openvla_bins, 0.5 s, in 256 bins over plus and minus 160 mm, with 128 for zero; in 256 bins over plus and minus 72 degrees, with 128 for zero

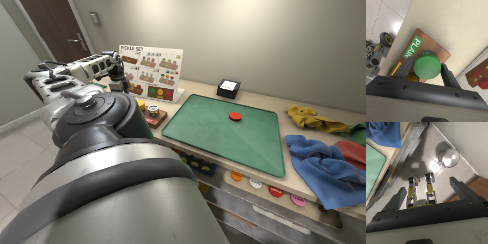R 367 137 30, 0 75 66, 46 59 -66, 110. L -310 -115 689, -1 75 66, 2 -66 75, 69. Base. Head 63 42. Camera 438, 0 -75 -66

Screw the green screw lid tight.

128 128 128 128 128 128 255 128 130 130 128 111 113 94 128 128 128 128 128
